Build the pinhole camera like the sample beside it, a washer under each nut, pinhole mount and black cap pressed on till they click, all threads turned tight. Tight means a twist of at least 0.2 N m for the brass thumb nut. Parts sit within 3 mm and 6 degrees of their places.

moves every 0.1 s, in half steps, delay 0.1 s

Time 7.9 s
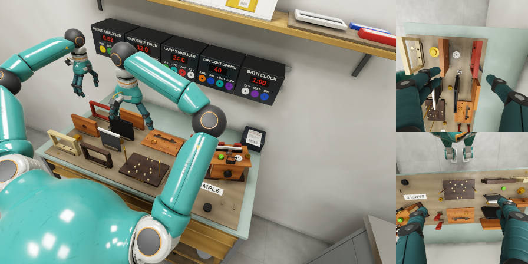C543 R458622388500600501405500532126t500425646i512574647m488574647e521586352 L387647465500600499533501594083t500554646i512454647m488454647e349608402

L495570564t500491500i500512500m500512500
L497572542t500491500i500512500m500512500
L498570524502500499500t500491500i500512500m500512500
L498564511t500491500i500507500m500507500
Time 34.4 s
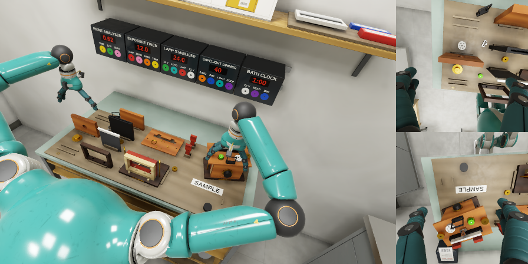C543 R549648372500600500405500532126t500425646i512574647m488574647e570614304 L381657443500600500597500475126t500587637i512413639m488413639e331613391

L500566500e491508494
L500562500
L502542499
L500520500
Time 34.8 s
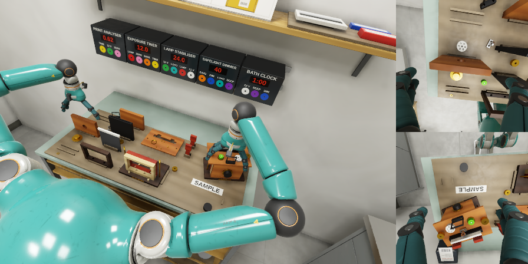C543 R549648372500600500405500532126t500425646i512574647m488574647e570614304 L381670443500600500597500475126t500587637i512413639m488413639e329616390

hold
hold
hold
L500518500
L502534499
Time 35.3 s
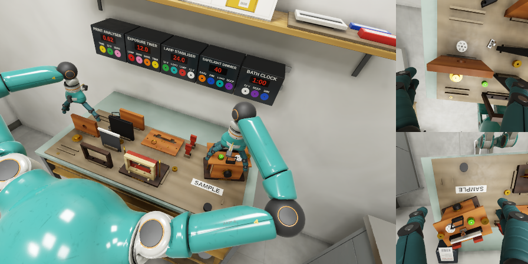C543 R549648372500600500405500532126t500425646i512574647m488574647e570614304 L381672443500600500597500475126t500587637i512413639m488413639e329616390

L499536498
L499526498
L500514500
hold
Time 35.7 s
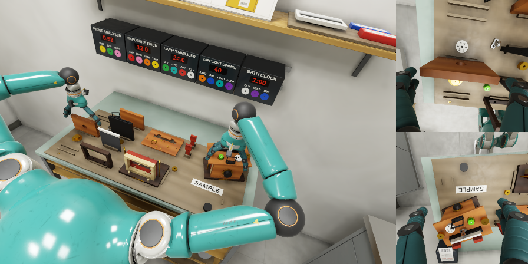C543 R549648372500600500405500532126t500425646i512574647m488574647e570614305 L381678443500600500597500475126t500587637i512413639m488413639e328618390

L500500500
hold
Lt500499501i500503502m500507504
Lt500491506i500511507m500515507
Li500511507
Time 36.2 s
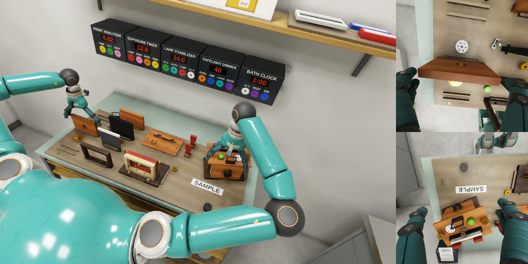C543 R549648372500600500405500532126t500425646i512574647m488574647e570614304 L381679443500600500597500475126t500587638i512415639m488416641e328618390

Lt500490506i500511506m500512504
Lt500491504i500498499m500510502
Lt500496502m500514501
Lt500505497m500513500
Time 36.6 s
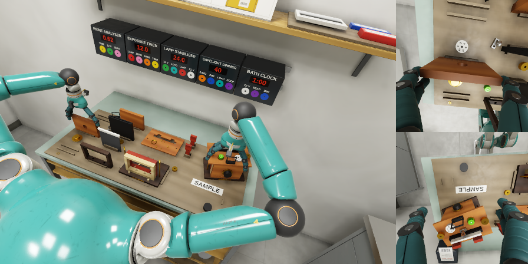C543 R549648372500600500405500532126t500425646i512574647m488574647e570614304 L381679443500600500597500475126t500577644i512420643m488432647e328618390

Lm500512500
Lm500511500
Lt500490505i500507503m500503500
Lt500480508i500513506m500507501
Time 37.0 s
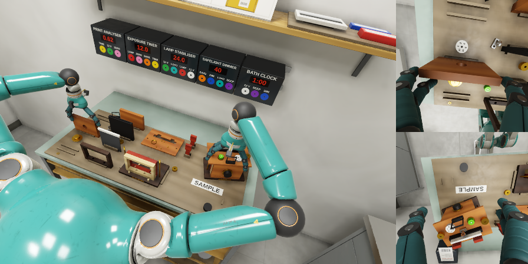C543 R549648372500600500405500532126t500425646i512574647m488574647e570614304 L381679443500600500597500475126t500582641i512418642m488447647e328618390

Lt500484504i500508504m500505500
Lt500490503i500502501m500502500
Lt500490504i500512505m500506500
Lt500483505i500520507m500511500
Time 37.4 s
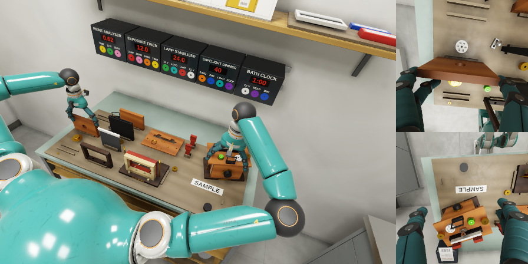C543 R549648372500600500405500532126t500425646i512574647m488574647e570614304 L381679443500600500597500475121t500572645i512417642m488451647e328618390

Lt500481505i500523508m500512500
L500496500t500479504i500525509m500511499
L500474500i500526509m500507499
L500446500
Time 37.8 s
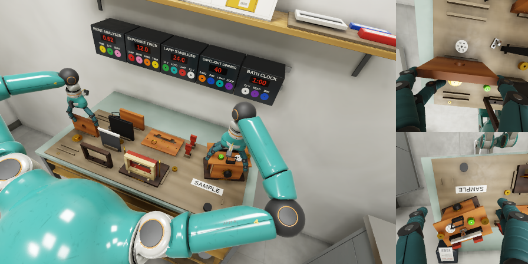C543 R549648372500600500405500532126t500425646i512574647m488574647e570614304 L381678443500600500597500475113t500570646i512417642m488463647e328618390

L502428499t500482503i500525509
L502422499
L501420502
L503420500i500527509
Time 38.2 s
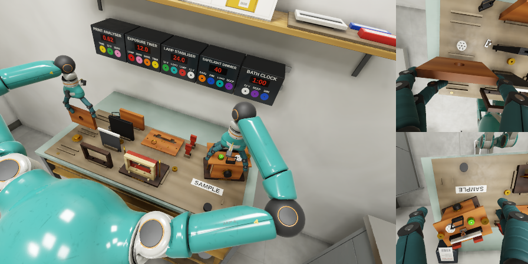C543 R549648372500600500405500532126t500425646i512574647m488574647e570614304 L381663443500600500597500475112t500570645i512416641m488466646e329616390

L508420494e517474502
L518422484e520470503
L534428469i500528510
L552440456
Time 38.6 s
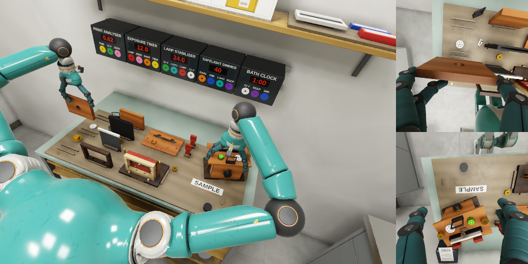C543 R549648372500600500405500532126t500425646i512574647m488574647e570614305 L384646441500600500597500475112t500570645i512416641m488466646e333611391

L568460444
L578478434t500483503i500530510
L585488429e530472507
L586490428
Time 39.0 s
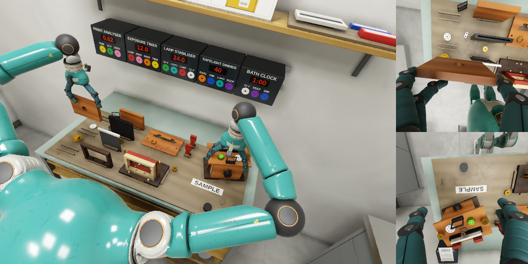C543 R549648372500600500405500532126t500425646i512574647m488574647e570614304 L399638428500600500597500475112t500570645i512416641m488466646e338606393

L586492428t500483504i500531510
L585494429
L585492429e554466509
L586492428e559462506
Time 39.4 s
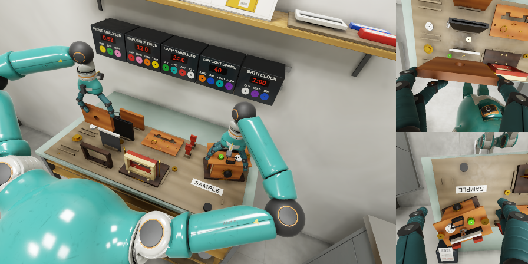C543 R549648372500600500405500532126t500425646i512574647m488574647e570614304 L417637413500600500597500475112t500571645i512417642m488466646e347600395

L585492427e566464505
L585492429e571474512
L585492429e579480516
L585494429e582476506
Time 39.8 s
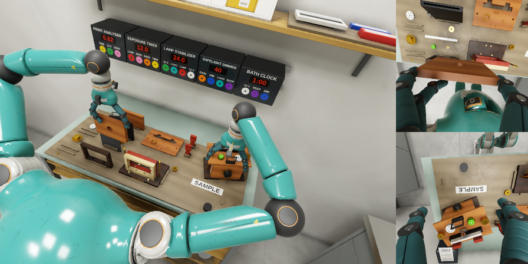C543 R549648372500600500405500532126t500425646i512574647m488574647e570614305 L436635397500600500597500475112t500571645i512417642m488466646e361592397

L583498431i500531510e585482504
L578506434e585494507
L567524445
L553542458
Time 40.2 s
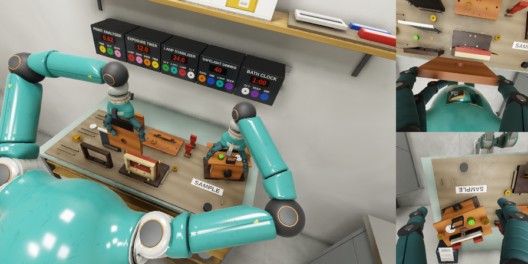C543 R549648372500600500405500532126t500425646i512574647m488574647e570614305 L454635383500600500597500475112t500571645i512418642m488466646e380589398

L536554471
L520558483
L507558492
L503556498
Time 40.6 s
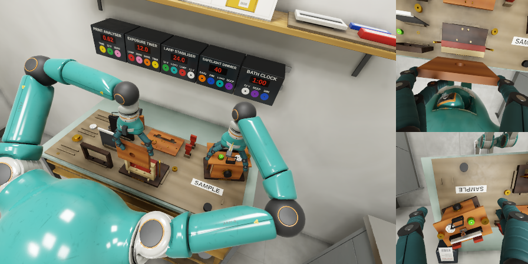C543 R549648372500600500405500532126t500425646i512574647m488574647e570614305 L460647377500600500597500475112t500571645i512418642m488466646e389590400

L501554502e506514511
L500554500e504514509
L500552500e506516511
L500552500e510520513
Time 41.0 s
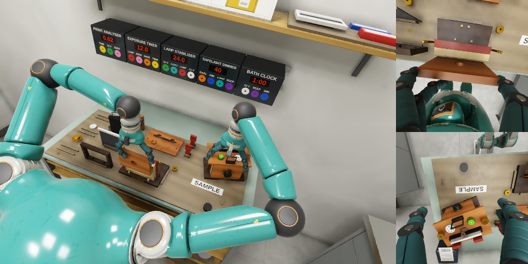C543 R549648372500600500405500532126t500425646i512574647m488574647e570614304 L461659377500600500597500475112t500571645i512418642m488466646e391594402

L501550502t500483504i500531510e508516511
L498546501
L500528500
hold
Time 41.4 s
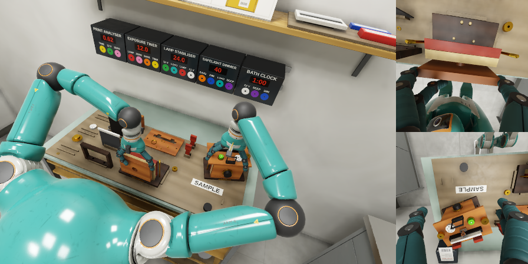C543 R549648372500600500405500532126t500425646i512574647m488574647e570614304 L461670377500600500597500475113t500572645i512418642m488466646e393598405

hold
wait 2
L504502509
L508504517
L507506512
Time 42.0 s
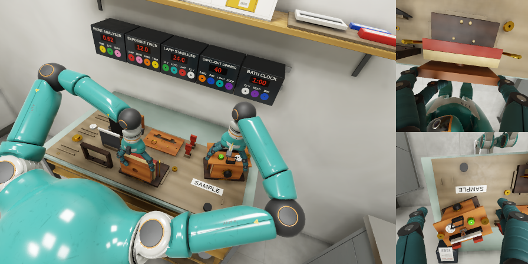C543 R549648372500600500405500532126t500425646i512574647m488574647e570614304 L461670378501600500597499475113t500572645i512418642m488466646e393599405

L504506505
Lt500483504i500532510
L500504500
L500506500
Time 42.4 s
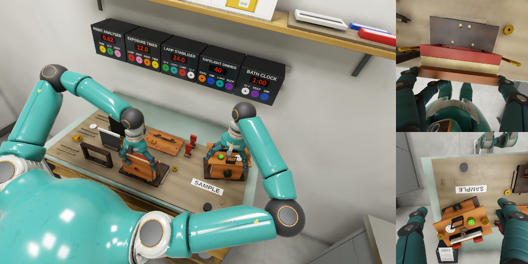C543 R549648372500600500405500532126t500425646i512574647m488574647e570614304 L462671379500600500597500475113t500572644i512418642m488466646e394600406

L500508500
L500512500
L500514500
L500510500
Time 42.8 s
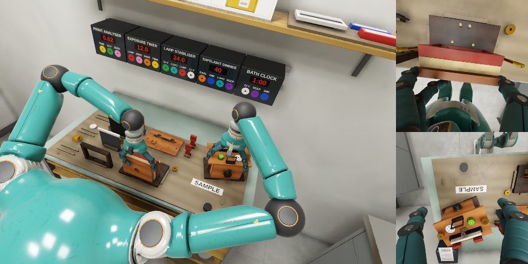C543 R549648372500600500405500532126t500425646i512574647m488574647e570614304 L462673379500600500597500475113t500573644i512419643m488466646e394600406

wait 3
Lt500491503i500515506
L500500500t500499500i500500501
Lt500501500i500499499m500498500
Lt500503500i500498498m500497500
Lt500504500i500498498m500495500
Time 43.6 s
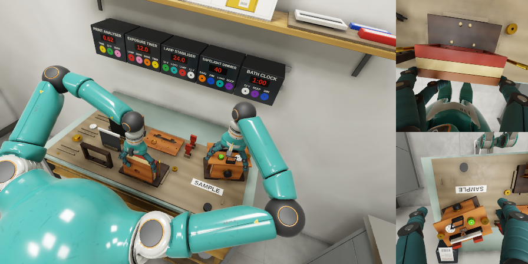C543 R549648372500600500405500532126t500425646i512574647m488574647e570614304 L462675379500600500597500475116t500574644i512416642m488465646e394601407

Lt500505500i500493495m500487500
Lt500510496i500486490m500472501
Lt500516490i500483488m500462497
Lt500510493i500487491m500464493
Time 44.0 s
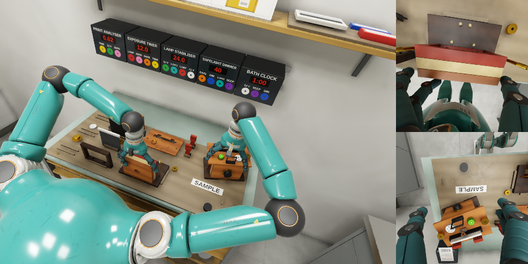C543 R549648372500600500405500532126t500425646i512574647m488574647e570614304 L462675379501600500597499475126t500583642i512408635m488446648e394601407

Lt500503497i500494495m500474491
Li500501501m500486494
Li500504503m500493497
Lt500499501i500505503
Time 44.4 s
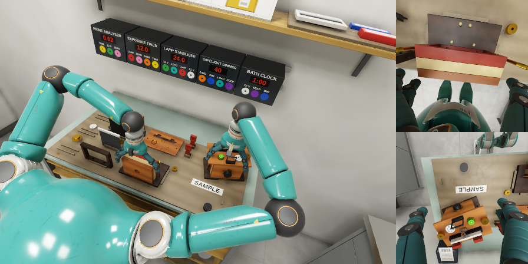C543 R549648372500600500405500532126t500425646i512574647m488574647e570614304 L462675379501600500597499475126t500589637i512400630m488415640e394601407

Li500507504
Li500508504
Li500507505
L499486498i500506505
